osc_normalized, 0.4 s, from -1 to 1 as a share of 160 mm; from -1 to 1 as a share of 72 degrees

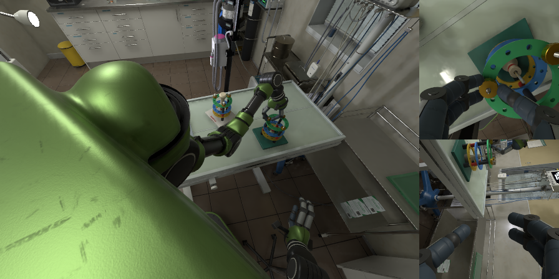R 408 -72 197, 90 40 -17, 16 7 99, 49, tips 0 -34 145, 12 33 146, -12 33 146. L 691 296 169, 0 1 -100, 53 -85 -1, 15, tips 0 18 145, 12 -15 146, -12 -14 146. Base. Head 52 57. Camera 76 56 812, 34 43 -84, 79 -62 0

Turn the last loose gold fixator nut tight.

[0.000, 0.002, 0.000, 0.000, 0.000, 0.000, 0.22, 0.000, 0.000, 0.000, 0.000, 0.000, 0.000, 0.000, 0.000, 0.000, 0.003, -0.005, 0.000, -0.006, -0.004, -0.215, 0.70, 0.000, 0.055, 0.014, 0.000, -0.050, 0.009, 0.000, -0.026, 0.005, 0.000, 0.000, 0.000, 0.000, 0.000]
